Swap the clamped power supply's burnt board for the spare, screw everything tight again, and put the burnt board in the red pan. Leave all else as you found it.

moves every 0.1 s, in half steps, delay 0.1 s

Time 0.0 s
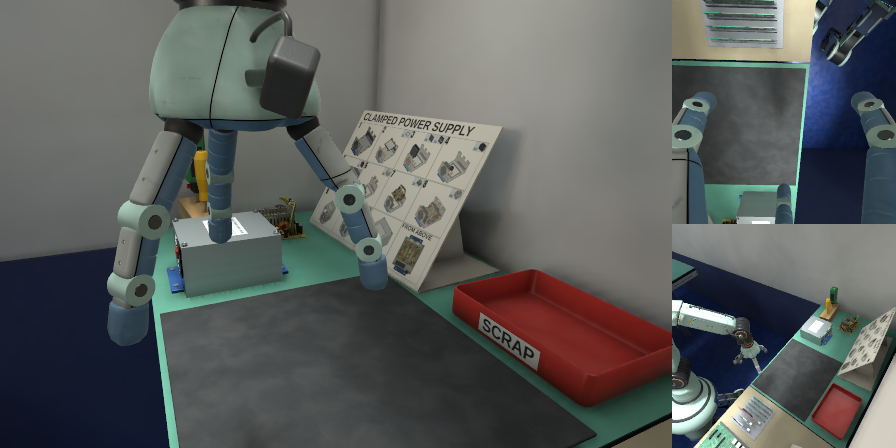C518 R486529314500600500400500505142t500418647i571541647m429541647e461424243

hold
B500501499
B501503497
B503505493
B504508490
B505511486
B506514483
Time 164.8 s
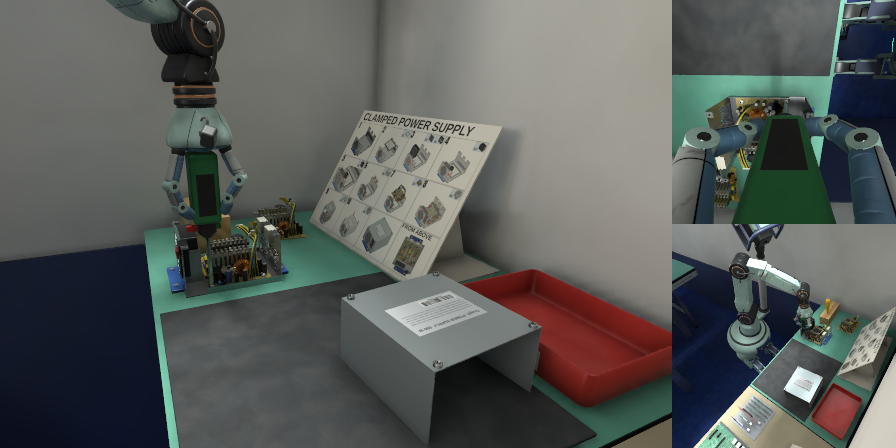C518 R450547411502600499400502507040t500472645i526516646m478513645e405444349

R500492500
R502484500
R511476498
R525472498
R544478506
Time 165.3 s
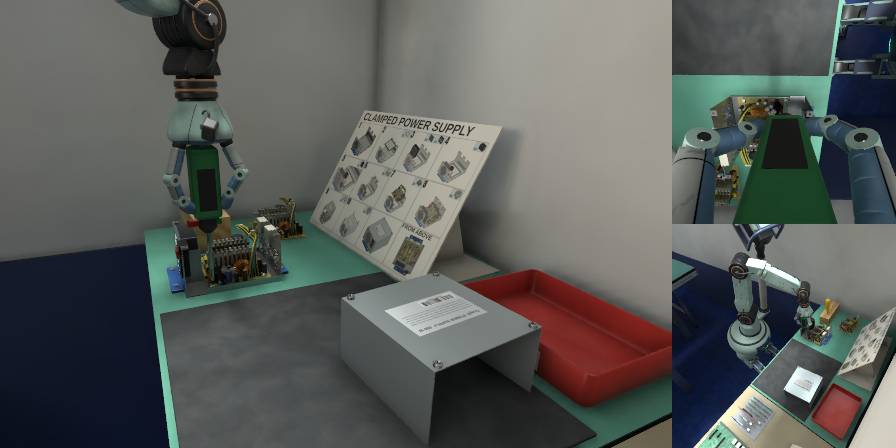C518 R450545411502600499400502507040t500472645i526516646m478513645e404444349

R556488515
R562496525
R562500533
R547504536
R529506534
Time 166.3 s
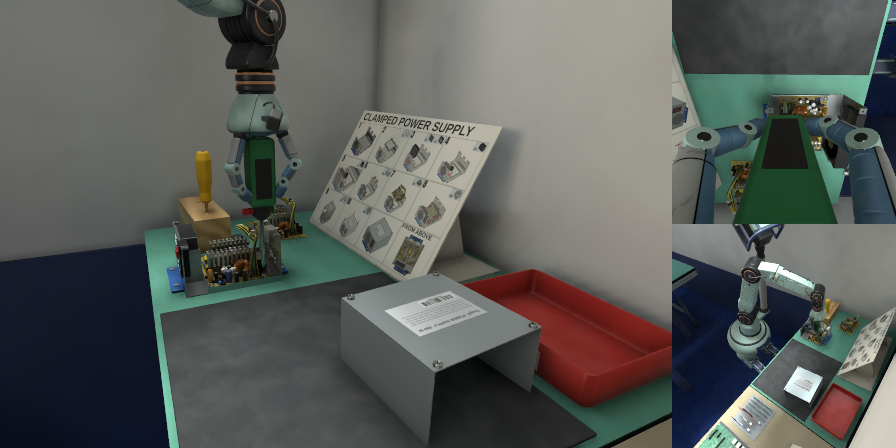C518 R470543421501600499400501507040t500472645i526516646m478513645e415449361

R498504500
R498508501
R500510502498500500500
R500510500
R498510500
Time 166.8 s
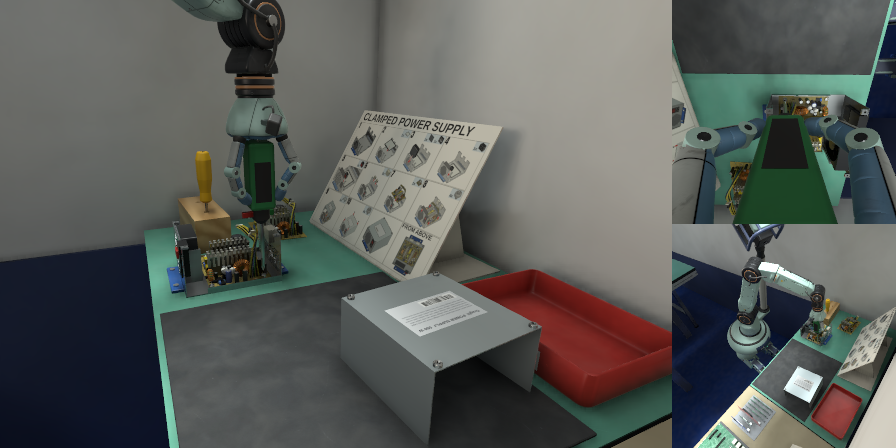C518 R470544421502600498400502507040t500472645i526516646m478513645e416449362

R498512500
R500512500
R500510500
R500514500
R500516500
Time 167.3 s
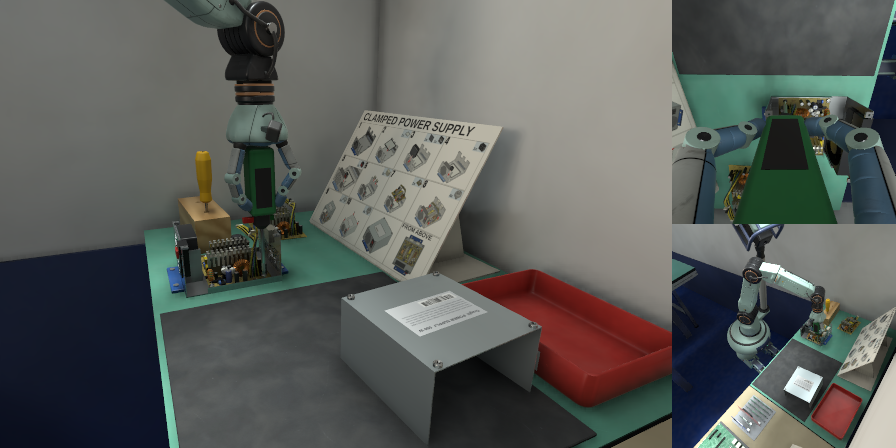C518 R469546421502600498400502507040t500472645i526516646m478513645e416450362

hold
R498516500
hold
hold
R500516500
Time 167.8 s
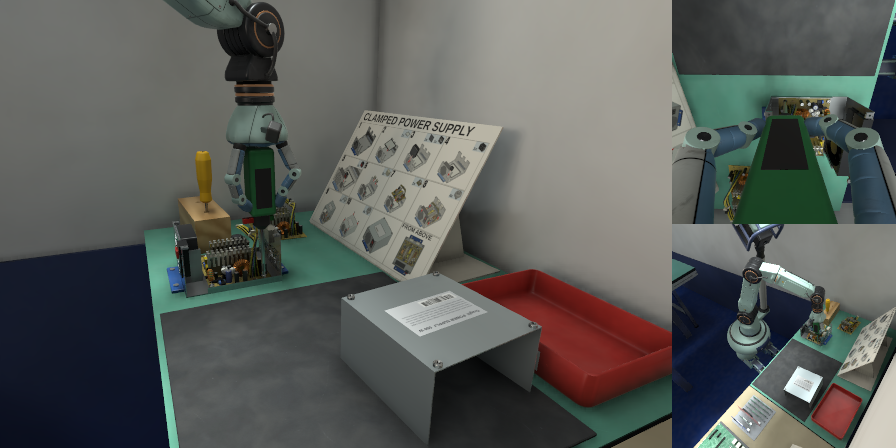C518 R469547421502600498400502507040t500472645i526516646m478513645e416450362

hold
hold
hold
R498516500
hold
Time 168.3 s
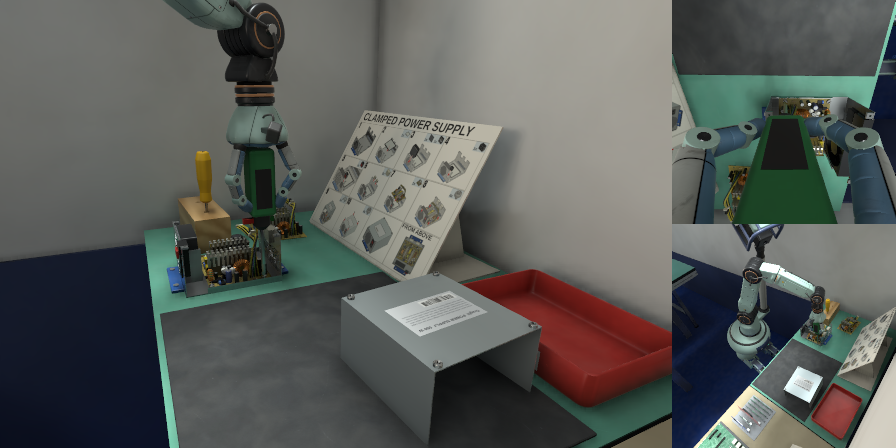C518 R470547421502600498400502507040t500472645i526516646m478513645e416450362

R500516500
hold
hold
hold
R500506502
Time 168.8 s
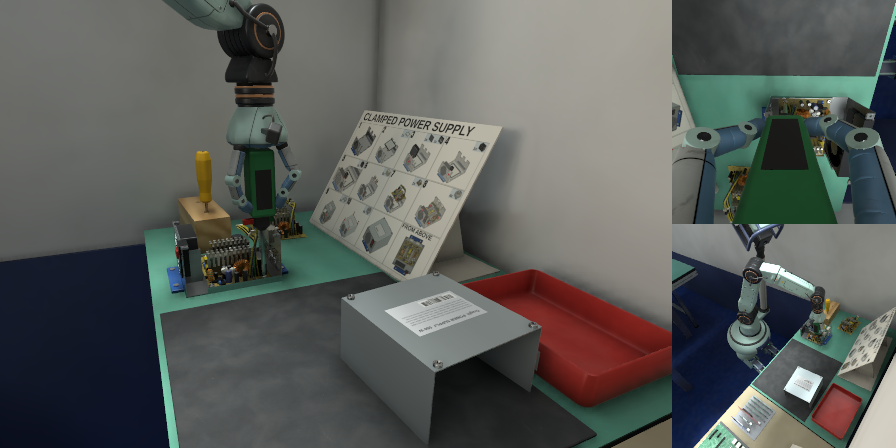C518 R470547421502600498400502507040t500472645i526516646m478514645e416450362

R500498502
R500492500
R500484500
R500466500
R500450500
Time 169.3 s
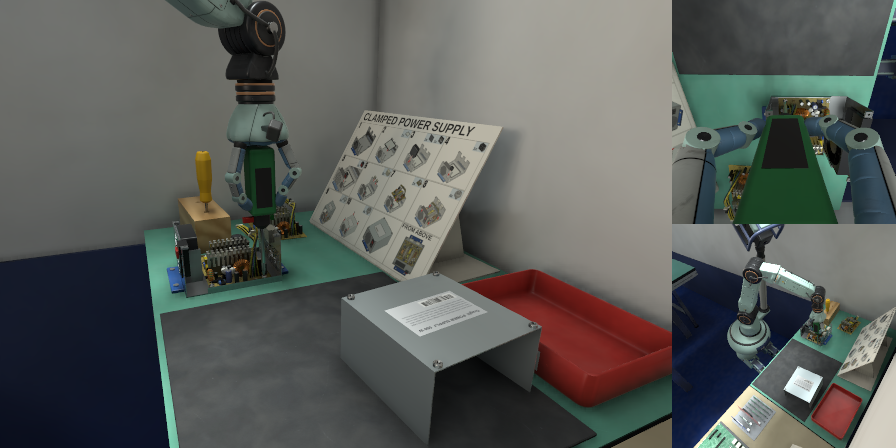C518 R470546421502600498400502507040t500472645i526516646m478513645e416450362

R500438500
R500430500
R498426501500504500500
R494432507500510500500
R483452521500528500500
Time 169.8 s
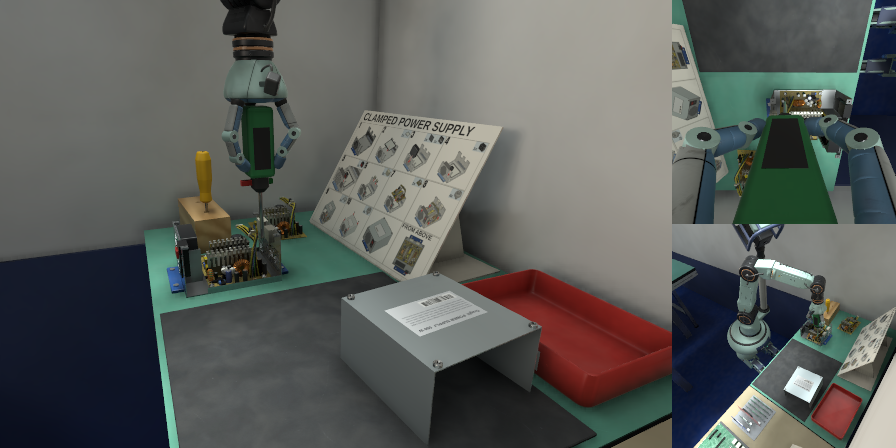C518 R469529421502600498400502508040t500472645i526516646m478513645e413448358

R469476534501546502500
R458490546501560502500
R453498550500568500500
R452498554500574500500
R453498552501574502500
